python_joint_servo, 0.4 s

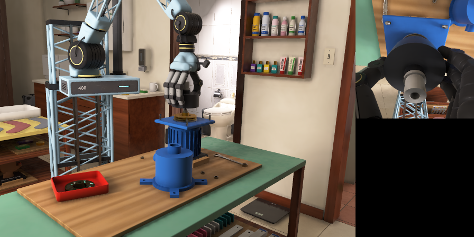R joints -29 26 -10 109 6 45 88, 631 221 1058, 0 0 -100, 30 -96 0, 100, tips 0 -63 175, 30 52 178, 0 61 178, -30 52 178. Torso joints 565. Base. Camera 1687 -441 1240, -84 50 -21, 51 86 2
arm.servo_j([-0.503, 0.461, -0.170, 1.908, 0.108, 0.785, 1.545])
arm.gripper.move(0.100)
arm.move_thumb(0.000, -0.063, 0.175)
arm.move_index(0.030, 0.052, 0.178)
arm.move_middle(0.000, 0.061, 0.178)
arm.move_ring(-0.030, 0.052, 0.178)
torso.move(0.565)
base.move(0.000, 0.000, 0.000)

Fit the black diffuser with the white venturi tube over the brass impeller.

arm.servo_j([-0.496, 0.469, -0.165, 1.911, 0.114, 0.772, 1.532])
arm.gripper.move(0.085)
arm.move_thumb(0.000, -0.039, 0.174)
arm.move_index(0.030, 0.038, 0.177)
arm.move_middle(0.000, 0.048, 0.178)
arm.move_ring(-0.030, 0.038, 0.177)
